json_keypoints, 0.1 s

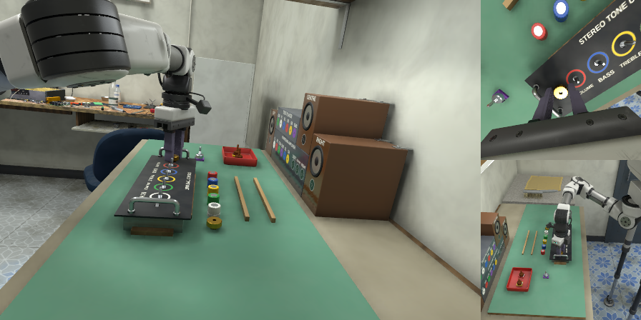R 635 104 63, 0 -1 -100, -58 -81 0, 29. Base. Camera 579 -616 272, 29 92 -27, 95 -27 12
{"arm": {"points": [635.2, 104.2, 182.9, 649.5, 123.6, 62.8, 620.9, 83.4, 63.0]}, "base": [0.0, 0.0, 0.000]}

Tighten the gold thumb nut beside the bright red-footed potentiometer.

{"arm": {"points": [635.8, 104.6, 182.7, 638.6, 127.8, 62.4, 631.8, 78.9, 63.0]}, "base": [-0.2, 0.0, 0.000]}
